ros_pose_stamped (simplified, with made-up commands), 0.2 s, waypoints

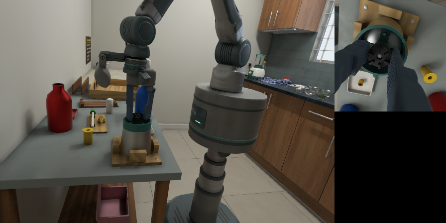R 519 220 954, 0 -1 -100, 99 -12 0, 34. Base. Camera 633 806 1171, -35 -89 -31, -94 33 12
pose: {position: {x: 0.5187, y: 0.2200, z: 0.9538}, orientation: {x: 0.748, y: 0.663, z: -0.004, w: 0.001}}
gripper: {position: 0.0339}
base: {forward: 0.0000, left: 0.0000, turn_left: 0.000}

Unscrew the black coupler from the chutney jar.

pose: {position: {x: 0.5132, y: 0.2346, z: 0.9538}, orientation: {x: 0.368, y: 0.930, z: -0.004, w: -0.002}}
gripper: {position: 0.0290}
base: {forward: 0.0004, left: -0.0006, turn_left: 0.000}
